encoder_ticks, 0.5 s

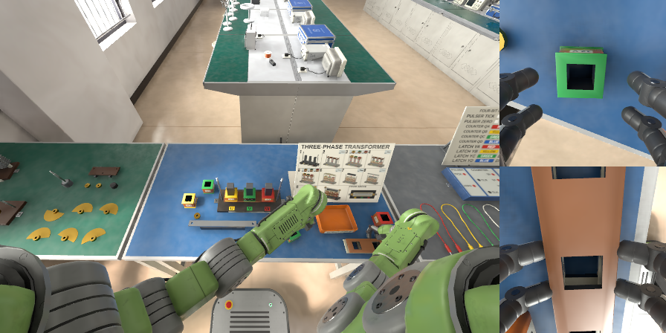R joints 54 -7 46 48 147 106 -87, 328 -534 835, 0 1 -100, -100 1 0, 52, tips 18 -34 138, 18 34 134, -18 34 134, -18 -34 133. L joints -52 7 49 35 144 110 -49, 380 -189 901, 0 0 -100, 42 -91 0, 75, tips 18 45 146, 18 -45 146, -18 -45 146, -18 45 147. Torso joints 830. Base. Head 0 52. Camera 108 -4 1669, 61 0 -79, 0 -100 0
2659,1973,2568,2592,3718,3249,1062,52,18,-34,138,18,34,134,-18,34,134,-18,-34,133,1454,2129,2606,2442,3688,3305,1491,75,18,45,146,18,-45,146,-18,-45,146,-18,45,147,830,0,0,2048,2048,2641

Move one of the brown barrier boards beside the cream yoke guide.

2659,1978,2555,2590,3727,3230,1071,37,18,-30,136,18,26,132,-18,25,132,-18,-25,131,1454,2132,2604,2441,3688,3304,1492,75,18,46,146,18,-46,146,-18,-46,146,-18,46,146,830,0,0,2048,2048,2641
